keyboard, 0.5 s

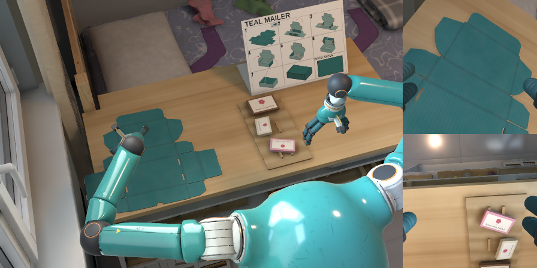R 355 1356 1128, -3 100 5, -96 -1 -28, 110, tips 0 -64 146, 12 63 147, -12 63 147. L -289 1416 1167, -18 70 69, 77 -33 54, 110, tips 0 64 146, 12 -63 147, -12 -63 147. Base. Camera 2374, -3 76 64, 100 3 0

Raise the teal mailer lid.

R> a106 f37 w24 i7 j5 x24 thumb 0 12 0 index 0 -11 0 middle 0 -11 0 L> a27 f18 w4 x32 thumb 0 -11 0 index 0 19 0 middle 0 19 0
